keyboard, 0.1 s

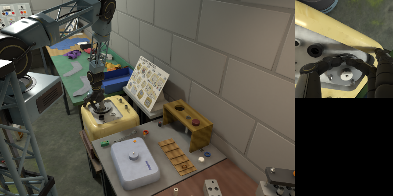R -346 853 1242, -10 99 8, -76 -13 64, 10, tips 0 -18 159, 30 99 175, 0 15 161, -30 95 176. Camera 878, 0 52 85, 100 0 0

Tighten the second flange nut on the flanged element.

> a1 q7 z6 index 0 2 -1 ring 0 3 -1
